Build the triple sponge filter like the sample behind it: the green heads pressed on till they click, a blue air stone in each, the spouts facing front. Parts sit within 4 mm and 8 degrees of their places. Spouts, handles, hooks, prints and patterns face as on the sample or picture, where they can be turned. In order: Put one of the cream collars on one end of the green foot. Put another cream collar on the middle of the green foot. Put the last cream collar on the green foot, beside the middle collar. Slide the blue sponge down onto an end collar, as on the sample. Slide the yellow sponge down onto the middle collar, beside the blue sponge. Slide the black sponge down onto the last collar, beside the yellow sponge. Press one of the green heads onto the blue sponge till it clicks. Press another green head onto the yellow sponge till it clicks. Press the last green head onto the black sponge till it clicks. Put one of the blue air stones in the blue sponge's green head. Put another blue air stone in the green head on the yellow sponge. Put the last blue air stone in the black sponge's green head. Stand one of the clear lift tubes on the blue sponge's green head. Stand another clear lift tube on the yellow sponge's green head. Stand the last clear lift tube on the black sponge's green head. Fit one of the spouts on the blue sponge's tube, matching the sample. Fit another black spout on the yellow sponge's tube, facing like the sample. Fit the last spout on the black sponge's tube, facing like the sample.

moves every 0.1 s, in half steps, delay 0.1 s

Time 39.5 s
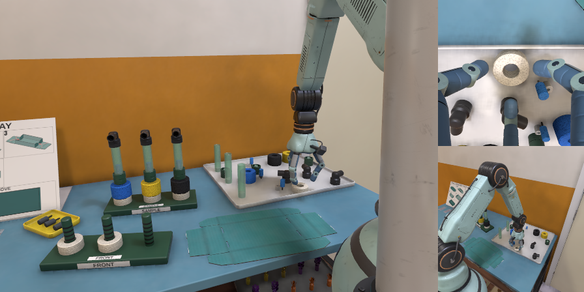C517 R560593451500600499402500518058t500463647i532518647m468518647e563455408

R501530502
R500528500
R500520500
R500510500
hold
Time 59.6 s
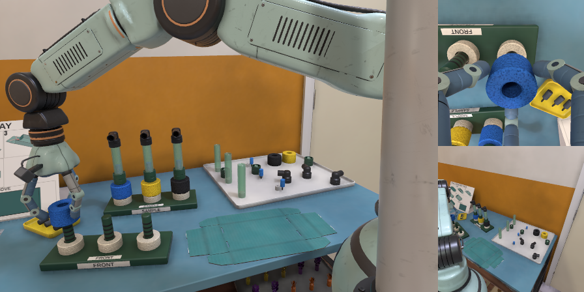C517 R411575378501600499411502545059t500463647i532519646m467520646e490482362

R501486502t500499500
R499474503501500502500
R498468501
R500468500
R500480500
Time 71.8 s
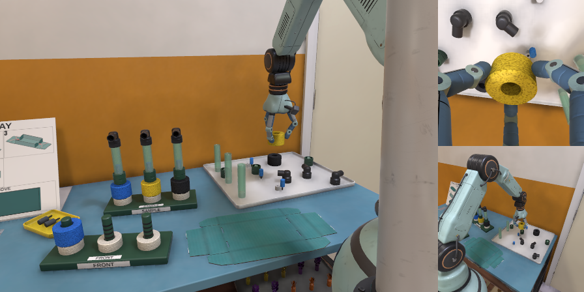C517 R541561470503599515401501511051t500466647i530517647m472516646e557444396

R436482414498508501500
R435484417498506501500
R431486418498506501500
R427486419498508501500
R428488421498508501500
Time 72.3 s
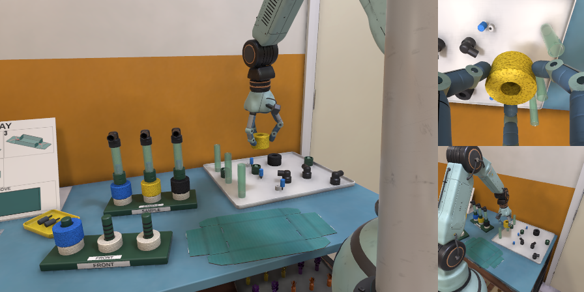C517 R523557447504599515402501518052t500466646i530517647m471516647e551436381

R425488420498506501500
R426490422498506501500
R422492423498508501500
R421494426498508501500
R420494428498506501500
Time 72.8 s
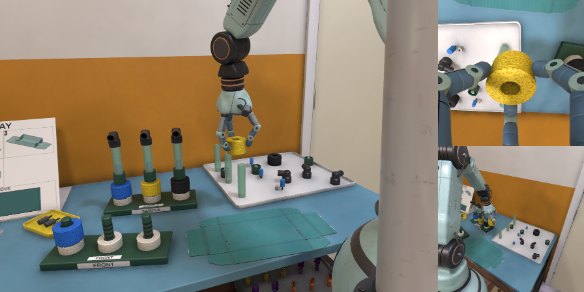C517 R503554426505599515403501525052t500466646i530517647m471516647e545433371

R416496430498506501500
R414498430498508501500
R415498432498508501500
R414498435499506503500
R412502437499506503500
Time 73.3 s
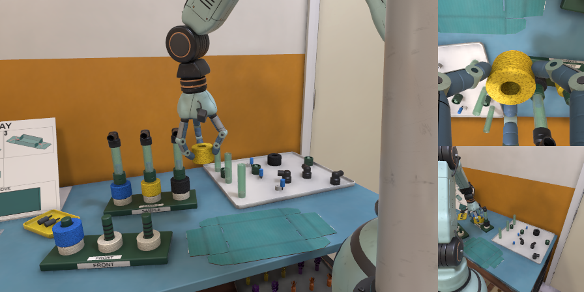C517 R480553407506599514405501531052t500467646i530517647m471516647e535436366

R411504440500508500500
R409504441500508500500
R406504442498506501500
R407508446498506501500
R406512450499508503500i497498499m504499499
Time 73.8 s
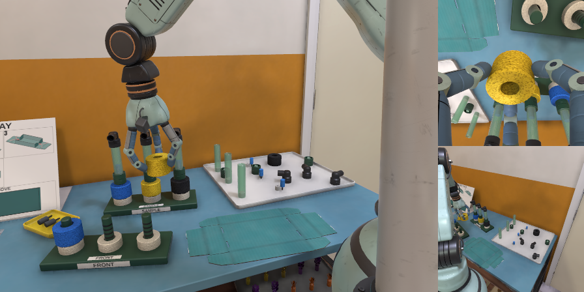C517 R456554390508599514407502538051t500467646i530517647m471516647e520443362

R405516453501508502500
R409518458500506500500
R424524465498504501500
R443528476499504503500
R469538490501504502500
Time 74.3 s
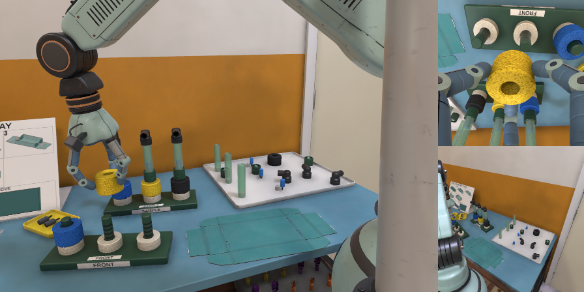C517 R434560379508599513410502543051t500467646i530517646m472516647e505457358

R490546497501504502500
R498544501
R500536500
R502522499i496499499m503497499
hold
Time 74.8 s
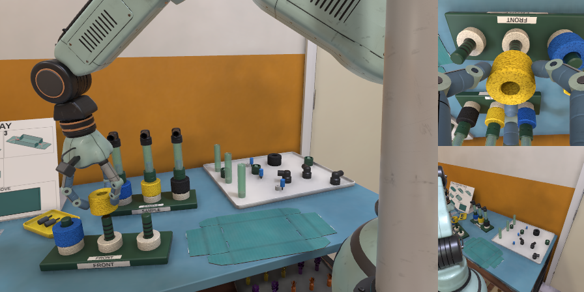C517 R433570379508599513411501545051t500467646i530517646m472516647e501462359

hold
hold
R498508501
R498516501501500502500
R498518501
